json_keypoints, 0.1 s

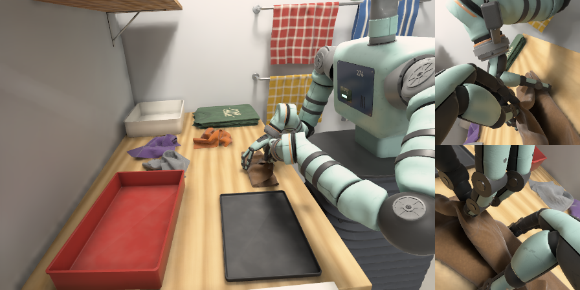R 376 -58 800, 1 14 -99, 100 4 2, 81, tips 12 -11 103, 18 86 105, 4 90 105. L 354 4 855, 19 -41 -89, 2 91 -41, 0, tips 13 -37 103, 19 -45 104, 4 -44 104. Base. Camera 551 714 1258, -4 -90 -43, -100 7 -5
{"right": {"points": [374.4, -74.2, 918.5, 325.3, -59.7, 798.8, 425.8, -55.7, 800.4], "thumb": [12.5, -11.0, 103.0], "index": [17.8, 85.5, 105.4], "middle": [3.6, 90.0, 105.2]}, "left": {"points": [332.0, 53.5, 962.0, 354.7, 13.6, 850.6, 354.3, -4.6, 858.9], "thumb": [12.7, -37.4, 102.6], "index": [18.8, -45.0, 104.4], "middle": [3.9, -44.4, 104.1]}, "base": [0.0, 0.0, 0.000]}

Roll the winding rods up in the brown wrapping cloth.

{"right": {"points": [374.9, -75.2, 915.1, 325.9, -60.6, 795.5, 426.3, -56.7, 797.0], "thumb": [12.9, -11.6, 102.8], "index": [18.0, 89.9, 103.4], "middle": [3.7, 90.2, 105.1]}, "left": {"points": [332.0, 53.6, 961.9, 354.6, 13.6, 850.5, 354.3, -4.6, 858.8], "thumb": [15.8, -58.3, 91.6], "index": [16.2, -31.5, 97.8], "middle": [4.1, -37.8, 100.7]}, "base": [-0.1, 0.1, 0.000]}
